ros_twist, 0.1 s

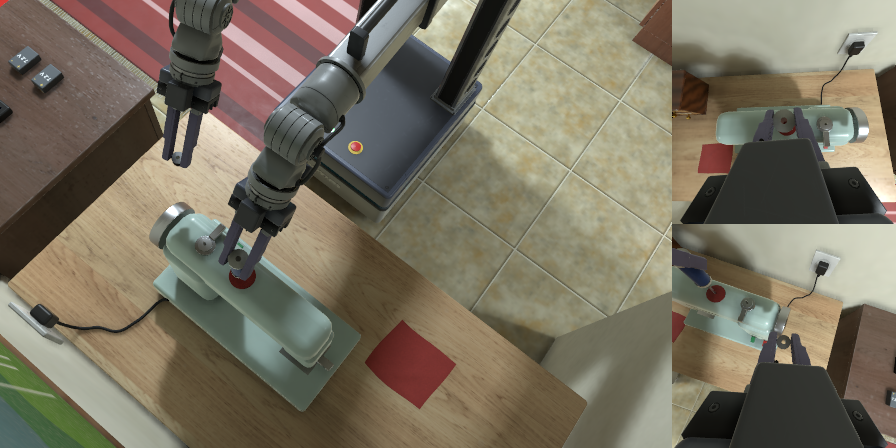R 813 45 342, 56 14 -82, 25 -97 0, 20. L 886 232 339, 58 3 -82, 5 -100 0, 28. Camera 1040 451 1199, -32 -16 -93, -62 78 8

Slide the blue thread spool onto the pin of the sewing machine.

right_twist: {linear: {x: 0.003, y: 0.002, z: -0.077}, angular: {x: 0.00, y: 0.00, z: 0.00}}
right_gripper: {position: 0.000}
left_twist: {linear: {x: -0.002, y: -0.001, z: -0.077}, angular: {x: 0.00, y: 0.00, z: 0.00}}
left_gripper: {position: 0.000}
